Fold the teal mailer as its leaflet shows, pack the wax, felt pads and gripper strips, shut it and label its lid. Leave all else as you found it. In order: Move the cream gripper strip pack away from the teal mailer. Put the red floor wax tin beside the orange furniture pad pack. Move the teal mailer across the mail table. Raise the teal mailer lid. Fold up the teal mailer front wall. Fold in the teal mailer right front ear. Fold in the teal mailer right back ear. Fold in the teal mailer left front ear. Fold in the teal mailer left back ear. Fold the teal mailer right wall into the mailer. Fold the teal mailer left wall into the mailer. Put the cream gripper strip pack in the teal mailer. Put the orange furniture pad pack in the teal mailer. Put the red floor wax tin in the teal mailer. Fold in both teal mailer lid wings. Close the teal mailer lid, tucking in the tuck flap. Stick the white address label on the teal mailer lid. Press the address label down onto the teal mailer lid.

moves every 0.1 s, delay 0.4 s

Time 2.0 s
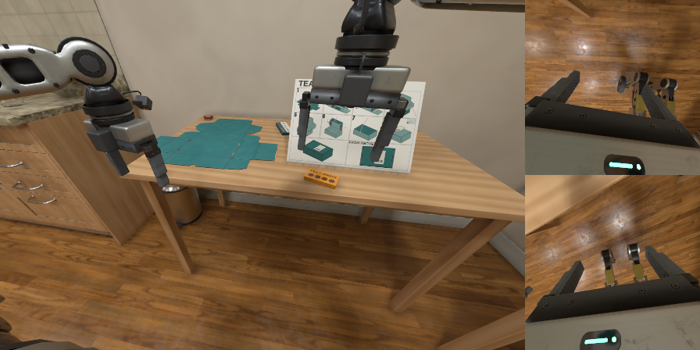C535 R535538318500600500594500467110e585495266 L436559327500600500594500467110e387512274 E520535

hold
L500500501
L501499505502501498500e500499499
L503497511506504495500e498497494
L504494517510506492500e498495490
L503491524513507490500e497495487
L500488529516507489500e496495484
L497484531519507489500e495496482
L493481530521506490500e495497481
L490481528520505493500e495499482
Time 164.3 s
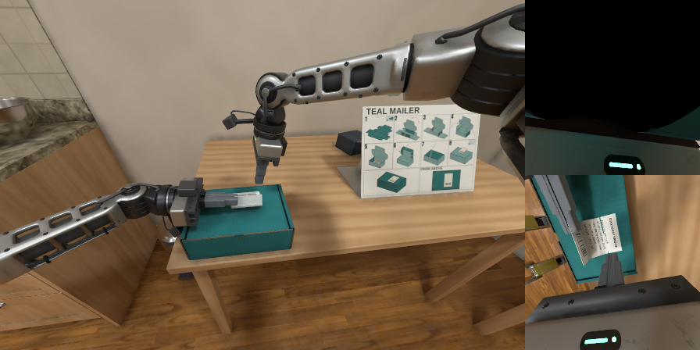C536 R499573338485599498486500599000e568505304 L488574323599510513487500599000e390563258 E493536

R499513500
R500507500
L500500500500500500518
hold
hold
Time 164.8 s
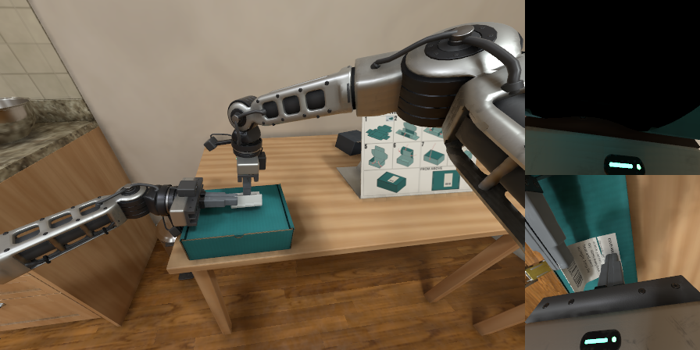C536 R492585338495600499486500599000e556509306 L488574323599510513487500599000e391563258 E493536

hold
L498500499
L489499493
L477497487
R501505498 L466494483
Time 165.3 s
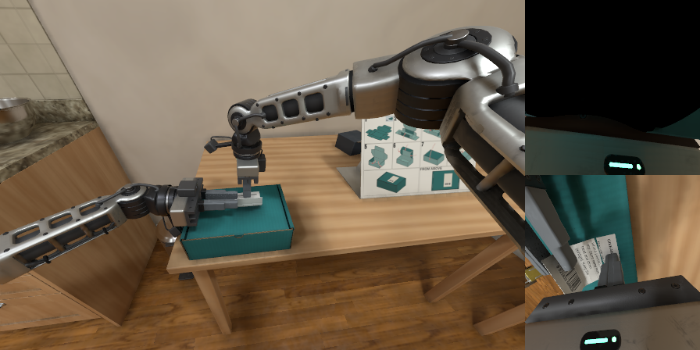C536 R492585339495600500486500599000e555509306 L488574323599510514486500599018e390563258 E493536

R501505497499500500511 L460490483
R501505493 L455487483
R501505490500500500520 L452484484499500500511e482477468
R502505485 L452483486e485475471
R503505484499500500533 L453482488500500500521
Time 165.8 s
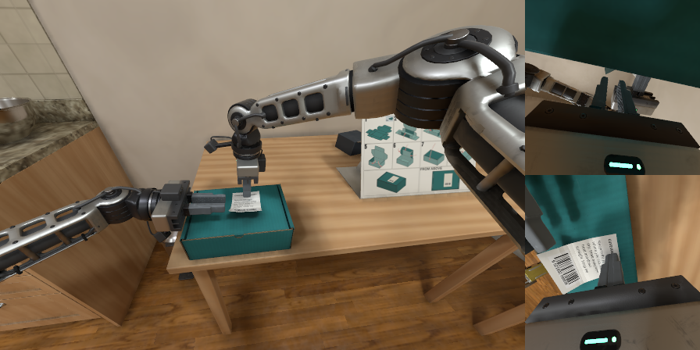C536 R492585338495600500486499599000e556509306 L477572317599510514486500599018e383559247 E493536

R503505479 L453481490
R504504479499500500532 L456482492
R503504483 L473488495
R502504494498500500500 L491496499
hold
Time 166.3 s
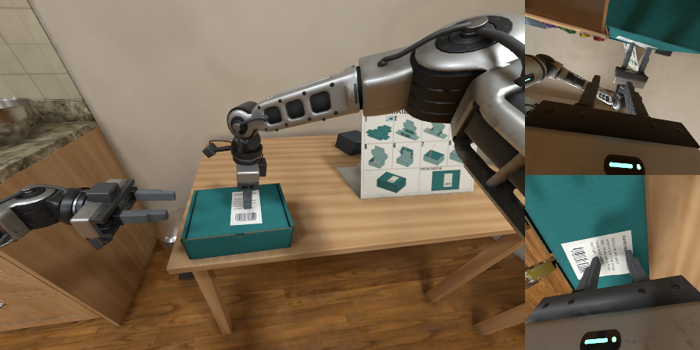C536 R492585332495600501486498599064e558506305 L452563309598511514486500599050e376547232 E493536

hold
hold
L500500500
hold
R501501498
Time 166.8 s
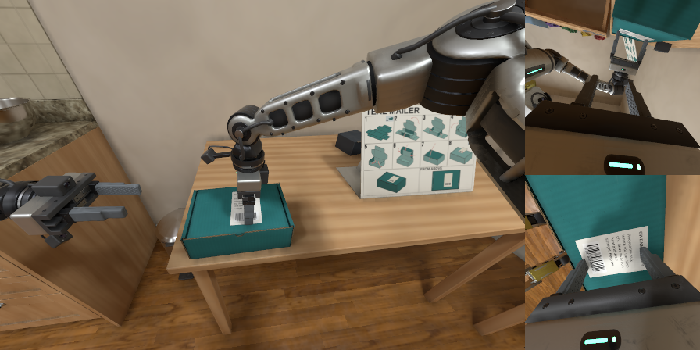C536 R493585328494600501486498599093e560505304 L442559307598511514486500599050e375545228 E493536

R501495498
R498491499498500500493
R492491501
R487495503499500500460
R485498503500500500460
R487501502500500500460
R490504501500500500468
R494507500
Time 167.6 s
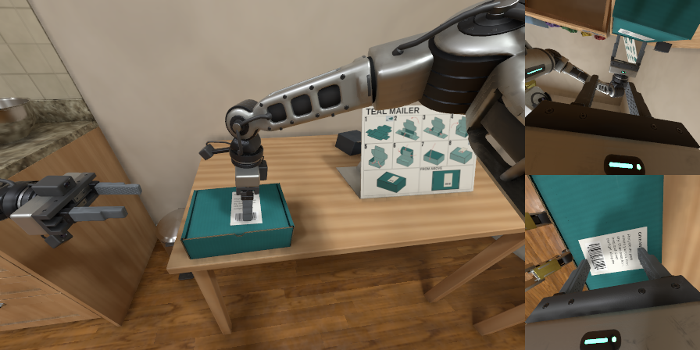C536 R491582328495600500486500599071e557504304 L442559307598511514486500599050e375545228 E493536

R498510500
R500510500500500500506
hold
hold
hold
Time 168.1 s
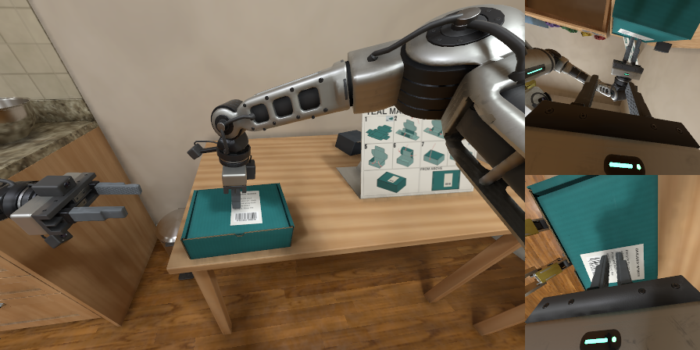C536 R486584328495600499486500599014e553507305 L442559307598511514486500599050e375545228 E493536

R500504500500500500527
hold
R501504501
hold
R501504501499500500526
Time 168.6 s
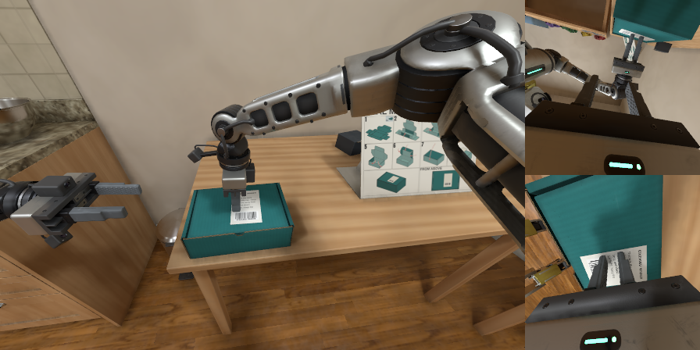C536 R486585328495600500486500599033e552507305 L442559307598511514486500599050e375545229 E493536

hold
hold
hold
R501504500499500500521
hold
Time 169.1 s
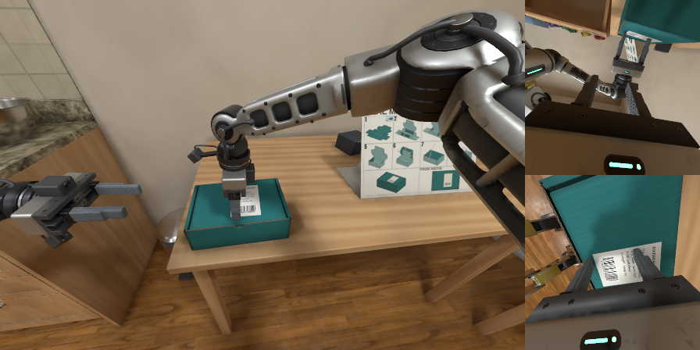C536 R486585328494600500487499599071e552507305 L442559307598511514486500599050e375545229 E493536

hold
R501503501
R501500501
R501495501
R506491501499500500495
R514491501 L500500500
R521495503500500500460
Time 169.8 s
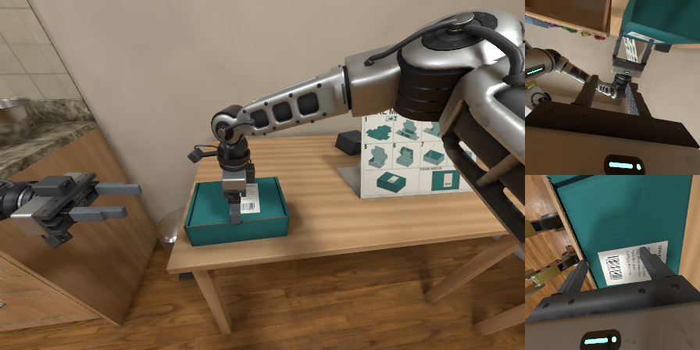C536 R486585328494600500486499599092e553507305 L442559307598511514486500599050e375545229 E493536

R526499504500500500460
R524501503500500500460
R518503502500500500467
R511507501
R505511501
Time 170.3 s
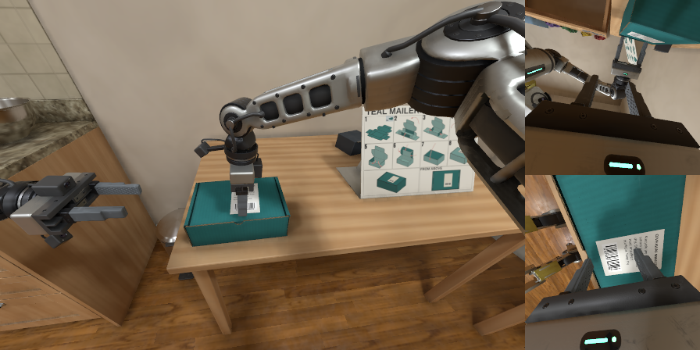C536 R492582329494600499486500599047e560505304 L442559307598511514486500599050e375545228 E493536

R501510500500500499506
hold
hold
hold
R500503500500500500526
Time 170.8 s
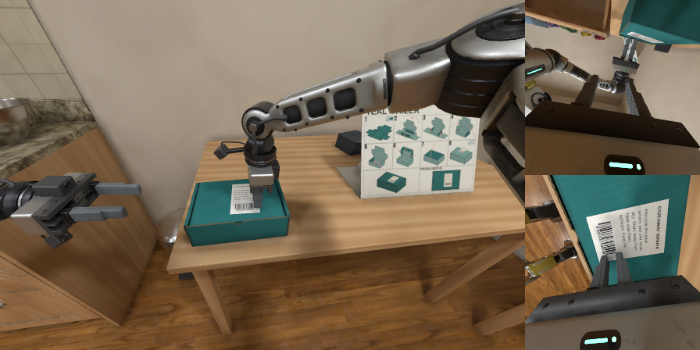C536 R499585330494600499486500599014e565505304 L442559307598511514486500599050e375545228 E493536

hold
hold
R500502500499500500500
R500502500499500500526
hold
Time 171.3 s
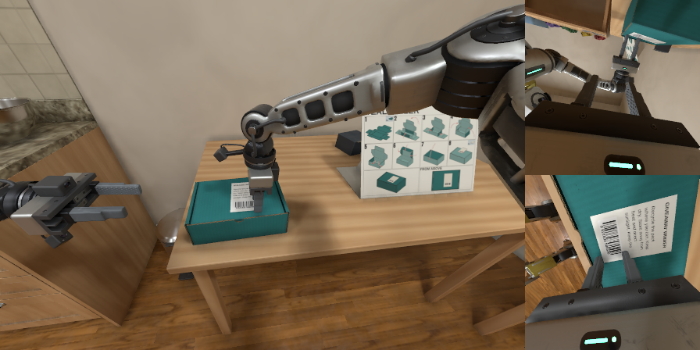C536 R499586330495600500487499599046e564505305 L442559307598511514486500599050e375545229 E493536

R500503499
hold
R500503499499500500522
hold
hold
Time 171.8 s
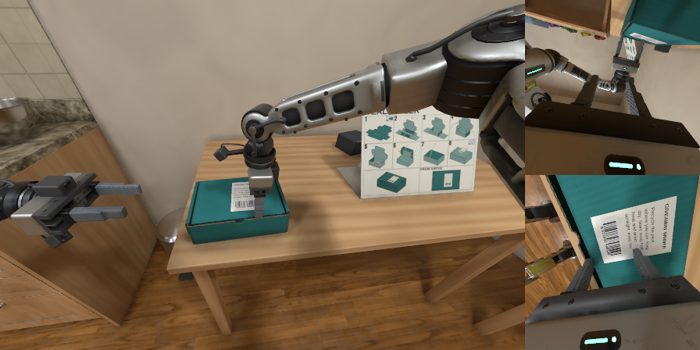C536 R499585330495600500487499599071e564505304 L442559307598511514486500599050e375545228 E493536

hold
R501495498
R501481498
R502468499e505484492
R505463499499500501500e508482490
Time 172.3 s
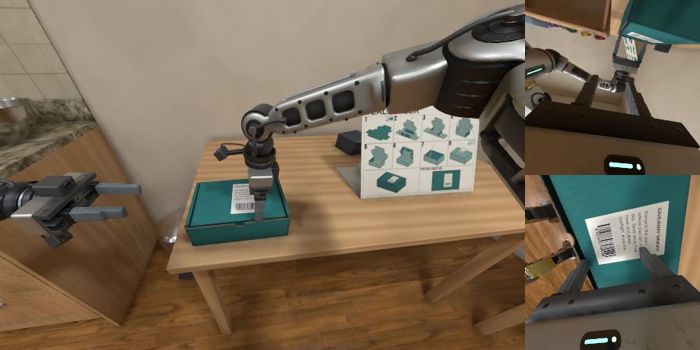C536 R499585331494600501487499599091e565505304 L442559307598511514486500599050e375545228 E493536

R511463497499500502500
R519464495499500503500
R528464493500500504505
R534464492499500506500
R539464490499500507500
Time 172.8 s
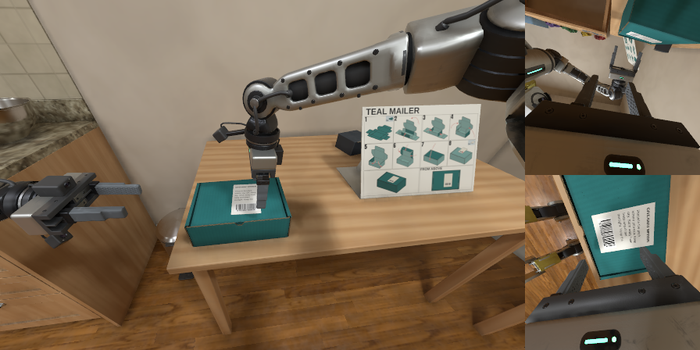C536 R502570330493600499487500599093e569498300 L442559307598511514486500599050e375545228 E493536

R543466489499500507500
R536474490499499505500
R521486494499499503500
R507495499499500501503
R501499500
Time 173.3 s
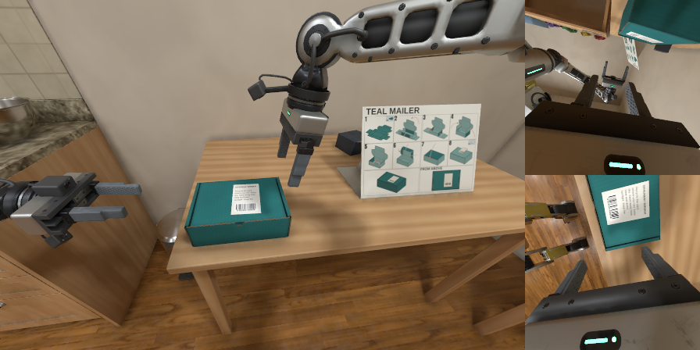C536 R518553326483599498487499599098e587495292 L442559307598511514486500599050e375545228 E493536

hold
hold
hold
hold
hold
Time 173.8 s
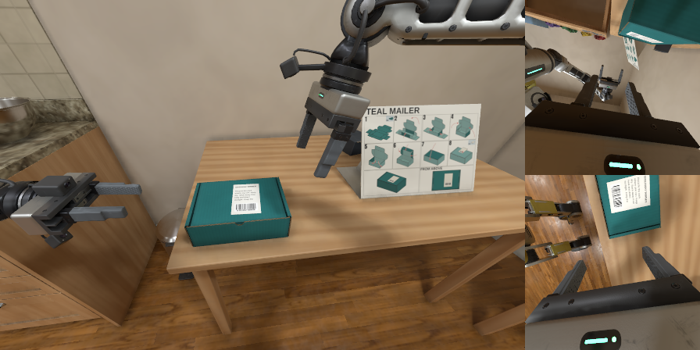C536 R526547324479598497486500599101e598496286 L442559307598511514486500599050e375545228 E493536

hold
hold
hold
hold
hold
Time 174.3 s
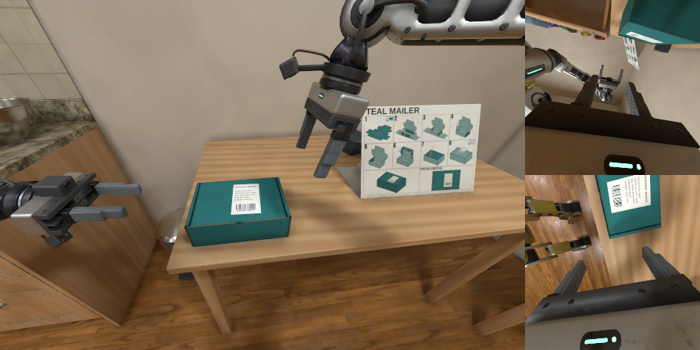C536 R526547324479598497486500599101e598496286 L442559307598511514486500599050e375545228 E493536

hold
hold
hold
hold
hold
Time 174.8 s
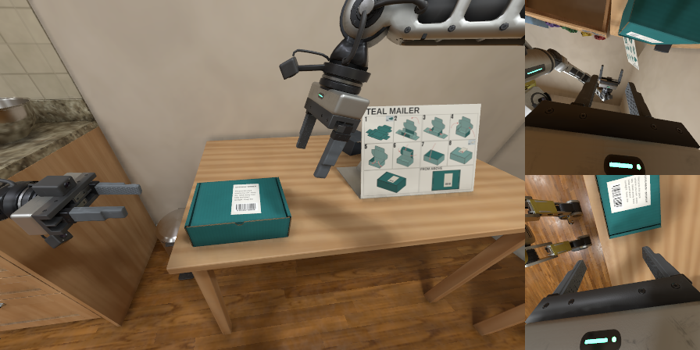C536 R526547324479598497486500599101e598496286 L442559307598511514486500599050e375545228 E493536

done
